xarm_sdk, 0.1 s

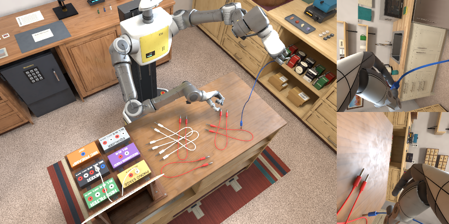R 677 101 120, 77 30 -56, -37 93 0, 12, tips 16 31 122, 18 71 124, 7 47 80, -11 43 71. L 798 245 530, 27 63 -73, -92 39 -1, 0, tips 18 -40 122, 19 -64 124, 7 -49 67, -11 -47 60. Base. Camera 1149 -649 1288, -44 33 -83, 58 82 2
right.set_servo_cartesian([677.4, 100.9, 119.9, -179.8, 55.7, -158.4])
right.set_gripper_position(98)
right.move_thumb(16.4, 30.7, 122.1)
right.move_index(17.9, 71.0, 123.9)
right.move_middle(7.1, 46.5, 79.6)
right.move_ring(-10.8, 43.2, 71.1)
left.set_servo_cartesian([797.6, 244.7, 530.4, -179.5, 43.4, -112.4])
left.set_gripper_position(0)
left.move_thumb(18.0, -40.4, 121.6)
left.move_index(18.8, -64.4, 123.8)
left.move_middle(7.3, -48.6, 67.0)
left.move_ring(-10.6, -46.9, 60.1)
base.move(0.0, 0.0, 0.0)

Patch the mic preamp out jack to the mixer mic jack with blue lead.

right.set_gripper_position(100)
right.move_thumb(16.1, 30.6, 122.0)
right.move_index(17.9, 70.8, 123.9)
right.move_middle(7.1, 46.9, 79.2)
right.move_ring(-10.8, 43.4, 70.8)
left.set_servo_cartesian([797.5, 244.7, 530.5, -179.5, 43.4, -112.4])
left.move_thumb(19.9, -47.8, 118.5)
left.move_index(19.9, -57.5, 121.0)
left.move_middle(7.2, -48.6, 66.9)
left.move_ring(-10.6, -47.0, 60.1)
base.move(0.0, -0.2, 0.0)
